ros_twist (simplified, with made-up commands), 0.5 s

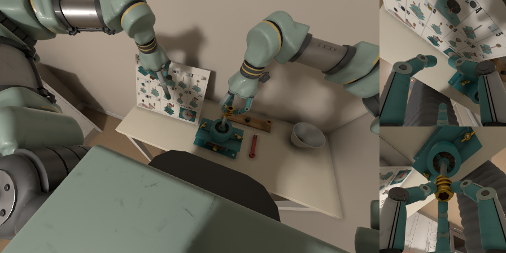R 440 0 264, -7 8 -99, -96 -28 4, 27, tips 0 -20 146, 19 12 146, -19 11 146. L 470 304 300, 32 6 -95, 90 -35 28, 78, tips 0 19 146, 17 -10 147, -90 -52 134. Base. Camera 90 28 638, 49 20 -85, 37 -93 0

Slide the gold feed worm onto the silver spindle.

right_twist: {linear: {x: 0.002, y: 0.000, z: 0.010}, angular: {x: 0.00, y: 0.00, z: 0.00}}
right_gripper: {position: 0.012}
right_thumb: {thumb_x: 0.000, thumb_y: 0.000, thumb_z: 0.000}
right_index: {index_x: -0.004, index_y: 0.000, index_z: -0.003}
right_middle: {middle_x: 0.000, middle_y: 0.000, middle_z: 0.000}
left_twist: {linear: {x: 0.001, y: 0.000, z: 0.000}, angular: {x: 0.00, y: 0.00, z: 0.00}}
left_gripper: {position: 0.079}
left_thumb: {thumb_x: 0.000, thumb_y: 0.000, thumb_z: 0.000}
left_index: {index_x: 0.000, index_y: 0.000, index_z: 0.000}
left_middle: {middle_x: 0.000, middle_y: 0.000, middle_z: 0.000}
cmd_vel: {linear: {x: 0.000, y: 0.000}, angular: {z: 0.000}}
